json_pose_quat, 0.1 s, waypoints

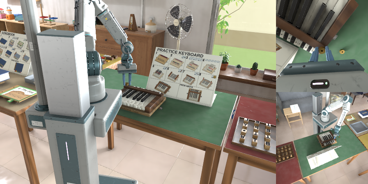R 411 -99 861, 0 0 -100, -36 93 0, 23. Base. Camera -880 -396 1431, 89 16 -43, 18 -98 2
{"arm": {"position": [0.411, -0.099, 0.861], "rotation": [0.002, 0.184, -0.983, 0.000], "gripper": 0.023}, "base": [0.000, 0.000, 0.000]}

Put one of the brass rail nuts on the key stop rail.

{"arm": {"position": [0.412, -0.099, 0.861], "rotation": [0.002, -0.116, -0.993, -0.001], "gripper": 0.000}, "base": [0.000, 0.000, 0.001]}
